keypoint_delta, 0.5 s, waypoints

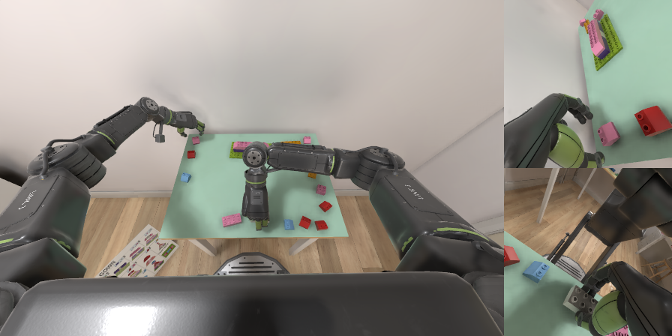R 29 550 187, 1 100 0, 0 0 -100, 26, tips 15 26 124, 23 67 125, 7 66 126, -10 42 57, -22 41 51. L -270 541 570, -9 94 34, -96 2 -28, 54, tips 15 -12 125, 24 -81 126, 7 -81 125, -10 -40 66, -21 -39 59. Base. Head -1 55. Camera 1346, 0 82 57, 100 0 0

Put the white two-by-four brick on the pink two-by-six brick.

R493476576519500476478500521t502525492i499487497m499486495r500500500l500500500 L500500500496500499505500501t500500500i500499500m500500501r500499499l499500500 B500500500 E499499
